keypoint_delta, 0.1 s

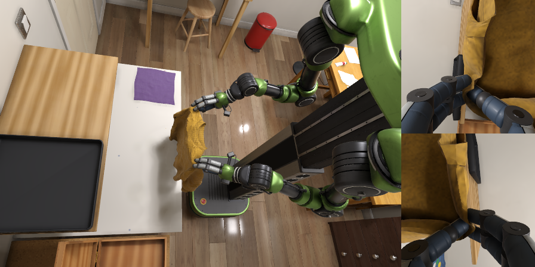R 197 844 503, -92 17 -34, -18 -98 -1, 0, tips 0 -7 145, 12 4 147, -12 4 147. L 206 845 254, -95 17 27, 18 98 1, 0, tips 0 5 146, 12 -4 147, -12 -6 147. Base. Camera 2041, 23 89 40, 97 -25 0

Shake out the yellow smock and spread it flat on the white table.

R525519502502507499499498499t500530480i500476486m500474485 L526519500500502500500502500t500468478i500524486m500526486 B500500500
